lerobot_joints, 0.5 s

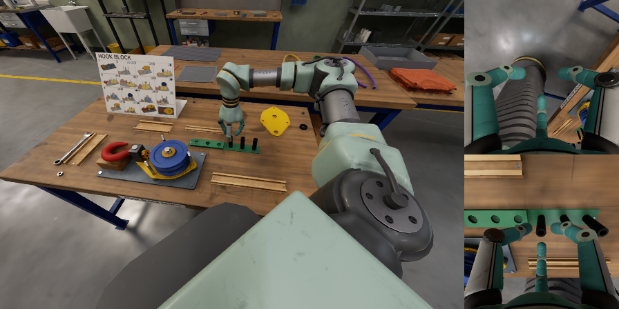R joints 96 58 -101 101 -119 100 -2, 487 -342 901, 0 0 -100, -97 -25 0, 36, tips 0 -26 146, 22 13 146, -22 13 146. L joints 129 69 -114 106 -115 121 0, 415 409 1055, 0 0 -100, 100 9 0, 57, tips 0 36 138, 32 -18 138, -32 -18 138. Torso joints 331. Base. Head -37 50. Camera 87 -46 1361, 51 -39 -77, -60 -80 0
{"right_j1.pos": 95.8, "right_j2.pos": 57.6, "right_j3.pos": -101.2, "right_j4.pos": 100.9, "right_j5.pos": -118.7, "right_j6.pos": 99.7, "right_j7.pos": -2.2, "right_grip.pos": 25, "right_thumb_x.pos": 0.0, "right_thumb_y.pos": -26.2, "right_thumb_z.pos": 146.2, "right_index_x.pos": 22.2, "right_index_y.pos": 12.6, "right_index_z.pos": 146.2, "right_middle_x.pos": -22.2, "right_middle_y.pos": 12.6, "right_middle_z.pos": 146.3, "left_j1.pos": 129.1, "left_j2.pos": 68.6, "left_j3.pos": -114.3, "left_j4.pos": 106.2, "left_j5.pos": -115.0, "left_j6.pos": 121.2, "left_j7.pos": -0.4, "left_grip.pos": 40, "left_thumb_x.pos": 0.0, "left_thumb_y.pos": 36.3, "left_thumb_z.pos": 137.9, "left_index_x.pos": 31.8, "left_index_y.pos": -18.0, "left_index_z.pos": 138.1, "left_middle_x.pos": -31.8, "left_middle_y.pos": -17.9, "left_middle_z.pos": 137.7, "t1.pos": 330.5, "forward.pos": 0.0, "left.pos": 0.0, "turn_left.pos": 0.0, "pan.pos": -37.0, "tilt.pos": 49.9}

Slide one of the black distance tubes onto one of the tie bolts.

{"right_j1.pos": 94.3, "right_j2.pos": 57.6, "right_j3.pos": -101.1, "right_j4.pos": 100.9, "right_j5.pos": -119.1, "right_j6.pos": 98.2, "right_j7.pos": -1.4, "right_grip.pos": 21, "right_thumb_x.pos": 0.0, "right_thumb_y.pos": -22.2, "right_thumb_z.pos": 146.2, "right_index_x.pos": 18.2, "right_index_y.pos": 10.6, "right_index_z.pos": 146.2, "right_middle_x.pos": -18.2, "right_middle_y.pos": 10.6, "right_middle_z.pos": 146.3, "left_j1.pos": 129.1, "left_j2.pos": 68.6, "left_j3.pos": -114.3, "left_j4.pos": 106.2, "left_j5.pos": -115.0, "left_j6.pos": 121.2, "left_j7.pos": -0.4, "left_grip.pos": 40, "left_thumb_x.pos": 0.0, "left_thumb_y.pos": 36.3, "left_thumb_z.pos": 138.0, "left_index_x.pos": 31.8, "left_index_y.pos": -18.1, "left_index_z.pos": 138.2, "left_middle_x.pos": -32.4, "left_middle_y.pos": -17.8, "left_middle_z.pos": 137.9, "t1.pos": 330.6, "forward.pos": -0.1, "left.pos": 0.0, "turn_left.pos": 0.0, "pan.pos": -37.0, "tilt.pos": 49.9}
